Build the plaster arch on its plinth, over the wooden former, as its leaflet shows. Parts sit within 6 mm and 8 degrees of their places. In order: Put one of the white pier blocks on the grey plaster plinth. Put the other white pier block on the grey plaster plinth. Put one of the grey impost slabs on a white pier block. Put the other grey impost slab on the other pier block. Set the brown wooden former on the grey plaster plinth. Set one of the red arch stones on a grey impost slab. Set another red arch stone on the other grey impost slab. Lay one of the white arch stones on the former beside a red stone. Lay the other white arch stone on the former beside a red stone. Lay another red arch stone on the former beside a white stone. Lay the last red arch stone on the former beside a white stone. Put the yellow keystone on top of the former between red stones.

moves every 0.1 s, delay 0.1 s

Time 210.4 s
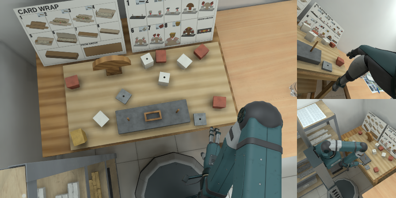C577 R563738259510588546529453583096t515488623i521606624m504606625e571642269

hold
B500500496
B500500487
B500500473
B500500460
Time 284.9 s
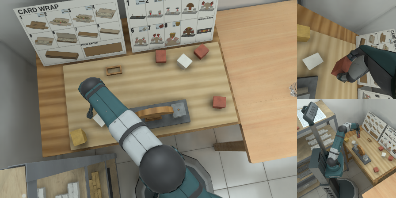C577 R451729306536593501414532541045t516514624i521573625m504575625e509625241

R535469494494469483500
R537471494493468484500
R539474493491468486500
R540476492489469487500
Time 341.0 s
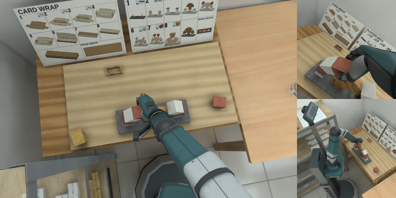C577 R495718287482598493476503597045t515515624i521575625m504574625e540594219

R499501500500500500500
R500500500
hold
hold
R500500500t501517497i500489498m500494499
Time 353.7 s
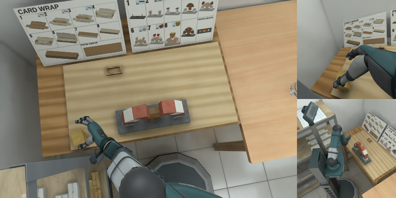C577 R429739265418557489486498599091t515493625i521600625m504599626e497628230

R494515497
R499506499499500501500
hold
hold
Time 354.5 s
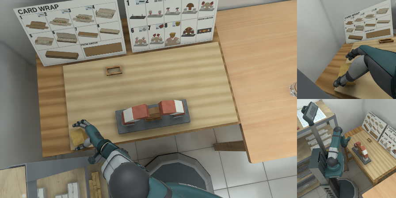C577 R425750264416553487485500599084t515497625i521595626m504597626e491639232

R501517500t500504500i500496500m500495500
R500512501i500496500
Rt500503500i500496500m500495500
Rt500503500i500496500m500495500
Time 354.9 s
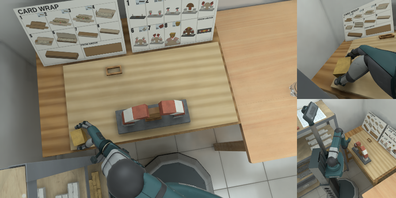C577 R425758264416552488485500599076t515501625i521591626m504592626e488646233

Rt500503500i500496500m500495500
R501500500t500503500i500496500m500495500
Rt500503500i500496500m500495500
Rt500503500i500501500m500495500
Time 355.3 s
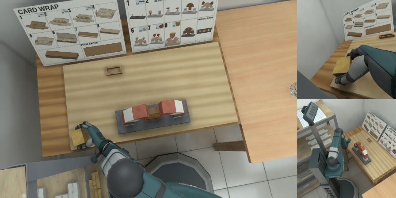C577 R425758264416552488485500599067t515504625i521587625m504586626e488647233

Rt500503500m500495500
Rt500503500m500495500
Rt500503500m500498500
Rt500503500m500500499
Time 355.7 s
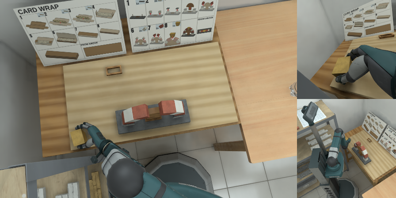C577 R425758264416552488485500599061t515508625i521587625m504581626e488647233

Ri500498500m500498499
Rt500511500i500492500m500495499
Rt501518498i500487499m500492498
Rt501520497i500488499m500491498
Rt501521497i500489499m500489498
Rt501522497i500489499m500488498
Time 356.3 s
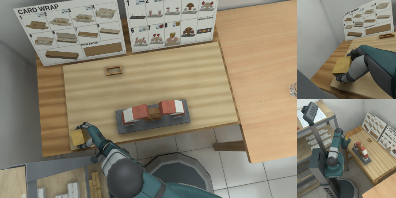C577 R425758264416552488485500599055t515510625i521581625m504580625e488647233

hold
R502497500500500500500
R512488501500501500500
R522480505500503500500
R521482521500506500500
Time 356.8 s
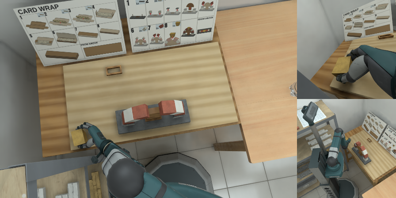C577 R427756264416552488486500599054t515510625i521581625m503579625e489645234

R510489538500507500500
R489499547500506500500
R474505547500504500500
R475509536
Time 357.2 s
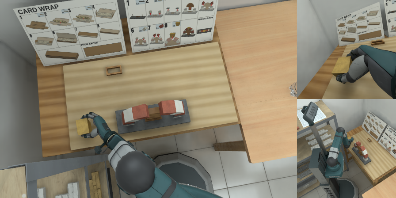C577 R430752278415552495495500600054t515510625i521581625m503578625e494641238

R485510524
R495507512500501500500
R500502505
hold
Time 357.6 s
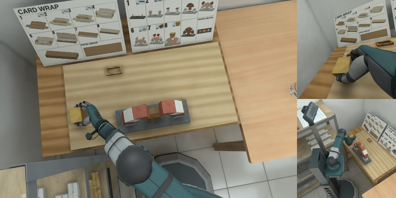C577 R422756289415552497497500600054t515510625i521581625m503578625e494649241

hold
hold
hold
R500503500501500499500
R500506500501499499500
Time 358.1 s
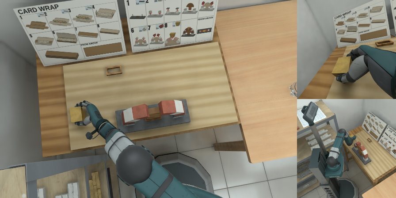C577 R422756289415553497497500600054t515510625i521581625m503578625e494649242

R500506499
R500504499
hold
R501501500
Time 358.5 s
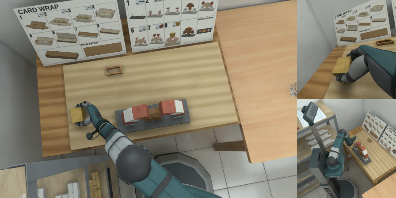C577 R422758289415553497496499600054t515510625i521581625m503578625e493651242

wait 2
Rt500520498i500492500m501491499
R500500500500500499500t499515499i500495500m501493500
R500499500501498494500t499511499i500497500m501494500
R499498501501496490500t499509499i500498500
